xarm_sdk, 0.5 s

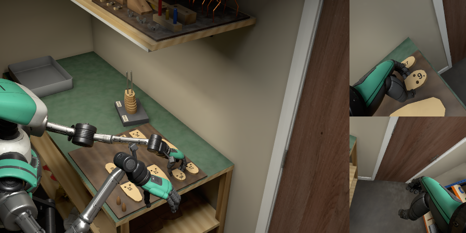R 524 -362 277, 1 0 -100, 98 -21 1, 61, tips 15 9 124, 21 85 126, 4 85 125, -12 86 122, -28 88 109. L 701 45 30, 2 1 -100, -94 -34 -2, 38, tips 15 -18 124, 23 -73 125, 6 -69 125, -10 -40 63, -21 -40 57. Base. Camera 290 -1265 1248, 24 80 -56, 96 -27 3
right.set_servo_cartesian([523.8, -362.5, 277.3, 179.4, -0.3, 77.6])
right.set_gripper_position(544)
right.move_thumb(15.1, 8.5, 124.4)
right.move_index(20.9, 84.7, 125.8)
right.move_middle(4.1, 85.1, 125.4)
right.move_ring(-12.4, 86.3, 121.7)
right.move_little(-27.5, 87.9, 109.1)
left.set_servo_cartesian([701.0, 45.1, 30.0, -178.6, 0.0, -70.4])
left.set_gripper_position(332)
left.move_thumb(15.0, -18.1, 124.3)
left.move_index(23.4, -72.6, 125.3)
left.move_middle(6.0, -68.5, 125.0)
left.move_ring(-10.2, -40.3, 63.4)
left.move_little(-21.5, -39.6, 57.1)
base.move(0.0, 0.0, 0.0)

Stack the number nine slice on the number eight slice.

right.set_servo_cartesian([523.6, -362.4, 277.6, 179.4, -0.3, 77.6])
right.set_gripper_position(550)
right.move_thumb(14.7, 7.8, 124.2)
right.move_index(20.9, 84.9, 125.8)
right.move_middle(4.1, 85.3, 125.4)
right.move_ring(-12.4, 86.1, 121.7)
right.move_little(-27.6, 88.2, 109.4)
left.set_servo_cartesian([700.8, 45.0, 66.0, -178.5, -0.1, -69.9])
left.set_gripper_position(203)
left.move_thumb(16.0, -31.1, 122.3)
left.move_index(23.4, -64.6, 124.3)
left.move_middle(6.0, -61.5, 123.0)
left.move_ring(-10.1, -41.3, 58.0)
left.move_little(-21.1, -40.1, 53.0)
base.move(0.1, 0.0, 0.0)
